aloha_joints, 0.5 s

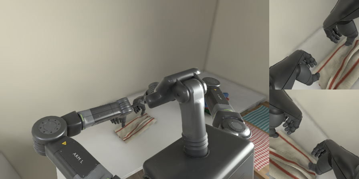R joints 109 45 -86 114 63 -73 59, 562 -122 62, 2 1 -100, 97 25 2, 25, tips 15 27 124, 21 67 126, 3 67 125, -12 68 122, -28 70 109. L joints 126 24 -104 110 66 -73 88, 543 16 63, 1 -1 -100, -99 10 -1, 26, tips 15 -27 124, 21 -67 125, 4 -68 125, -12 -70 122, -28 -71 109. Torso joints 116. Base. Camera -58 285 675, 73 -45 -51, -55 -84 -5
[2.193, 0.411, -1.821, 1.927, 1.156, -1.268, 1.529, 0.27, 0.015, -0.027, 0.124, 0.021, -0.067, 0.125, 0.004, -0.068, 0.125, -0.012, -0.070, 0.122, -0.028, -0.071, 0.109, 1.909, 0.778, -1.507, 1.988, 1.096, -1.276, 1.025, 0.26, 0.015, 0.027, 0.124, 0.021, 0.067, 0.126, 0.003, 0.067, 0.125, -0.012, 0.068, 0.122, -0.028, 0.070, 0.109, 0.116, 0.000, 0.000, 0.000]

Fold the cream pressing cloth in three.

[2.151, 0.403, -1.844, 1.935, 1.096, -1.256, 1.564, 0.30, 0.015, -0.025, 0.125, 0.021, -0.069, 0.126, 0.004, -0.069, 0.125, -0.013, -0.070, 0.122, -0.027, -0.071, 0.109, 1.881, 0.788, -1.543, 1.987, 1.070, -1.204, 0.988, 0.26, 0.015, 0.027, 0.124, 0.021, 0.067, 0.126, 0.003, 0.068, 0.125, -0.012, 0.068, 0.122, -0.028, 0.070, 0.109, 0.115, 0.000, 0.000, 0.000]
